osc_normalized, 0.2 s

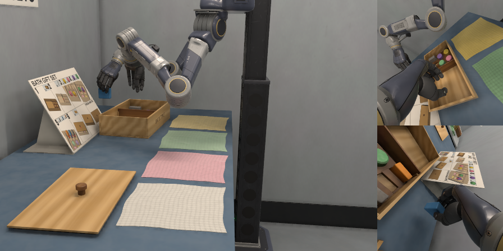R 588 -125 143, 37 0 -93, 6 100 2, 19, tips 15 29 124, 21 62 125, 4 63 125, -12 62 121, -28 59 109. L 372 146 202, 0 0 -100, 1 100 0, 29, tips 15 -25 125, 21 -68 125, 4 -69 125, -12 -69 122, -28 -72 110. Base. Camera 34 1750 475, 8 -96 -26, -100 -8 2

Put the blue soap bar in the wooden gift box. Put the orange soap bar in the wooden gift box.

[-0.183, 0.020, 0.040, 0.029, 0.019, -0.010, 0.91, 0.000, 0.000, 0.000, 0.000, 0.000, 0.000, 0.000, 0.000, 0.000, 0.000, 0.000, 0.000, 0.000, 0.000, 0.000, 0.000, 0.000, 0.000, 0.000, 0.000, 0.000, 0.41, 0.000, 0.000, 0.000, 0.000, 0.000, 0.000, 0.000, 0.000, 0.000, 0.000, 0.000, 0.000, 0.000, 0.000, 0.000, 0.000, 0.000, 0.000]
